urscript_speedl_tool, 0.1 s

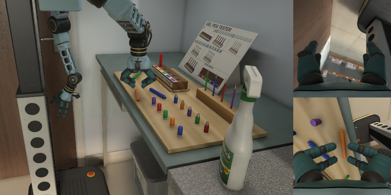R -16 352 902, 3 100 4, -100 3 0, 22, tips 19 -19 109, 19 19 109, -19 19 109, -19 -19 109. L -499 680 1343, -51 86 -8, 55 25 -79, 112, tips 19 66 131, 19 -66 131, -19 -66 131, -19 66 131. Base. Camera 1323, 2 40 92, 100 -5 0

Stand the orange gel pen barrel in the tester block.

speedl(in_tool([0.000, 0.000, 0.000, 0.00, 0.00, 0.00]), a=5) # right
rq_move(205) # right
set_thumb([0.000, 0.000, 0.000]) # right
set_index([0.000, 0.000, 0.000]) # right
set_middle([0.000, 0.000, 0.000]) # right
set_ring([0.000, 0.000, 0.000]) # right
speedl(in_tool([0.000, 0.000, 0.000, 0.00, 0.00, 0.00]), a=5) # left
rq_move(0) # left
set_thumb([0.000, 0.000, 0.000]) # left
set_index([0.000, 0.000, 0.000]) # left
set_middle([0.000, 0.000, 0.000]) # left
set_ring([0.000, 0.000, 0.000]) # left
set_base([0.000, 0.000, 0.00])
